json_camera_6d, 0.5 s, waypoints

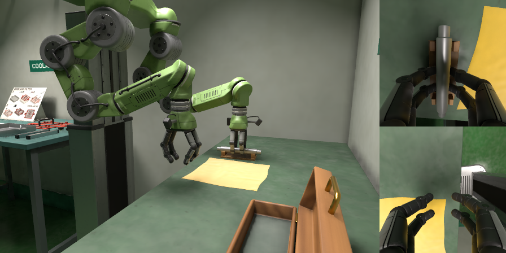R -27 98 821, 1 99 17, -91 -6 41, 34, tips 18 -25 146, 18 25 146, -18 25 146, -18 -25 146. L 200 99 1086, 0 99 17, -33 16 -93, 17, tips 18 17 145, 18 -17 145, -18 -17 145, -18 17 145. Base. Camera 311, 0 -99 -17
{"right": {"position": [-0.027, 0.098, 0.821], "rotation": [-0.413, 0.156, -0.897, -0.911, -0.063, 0.408], "gripper": 0.034, "thumb": [0.018, -0.025, 0.146], "index": [0.018, 0.025, 0.146], "middle": [-0.018, 0.025, 0.146], "ring": [-0.018, -0.025, 0.146]}, "left": {"position": [0.200, 0.099, 1.086], "rotation": [0.943, 0.055, -0.328, -0.333, 0.160, -0.929], "gripper": 0.017, "thumb": [0.018, 0.017, 0.145], "index": [0.018, -0.017, 0.145], "middle": [-0.018, -0.017, 0.145], "ring": [-0.018, 0.017, 0.145]}, "base": [0.000, 0.000, 0.000]}

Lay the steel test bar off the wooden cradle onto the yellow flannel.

{"right": {"position": [-0.027, 0.098, 0.821], "rotation": [-0.413, 0.157, -0.897, -0.911, -0.063, 0.408], "gripper": 0.034, "thumb": [0.018, -0.024, 0.146], "index": [0.018, 0.025, 0.146], "middle": [-0.018, 0.025, 0.147], "ring": [-0.018, -0.025, 0.146]}, "left": {"position": [0.196, 0.053, 1.070], "rotation": [0.962, 0.042, -0.269, -0.272, 0.163, -0.948], "gripper": 0.002, "thumb": [0.018, -0.006, 0.134], "index": [0.018, 0.016, 0.128], "middle": [-0.018, 0.014, 0.129], "ring": [-0.018, -0.016, 0.128]}, "base": [0.000, 0.000, 0.000]}
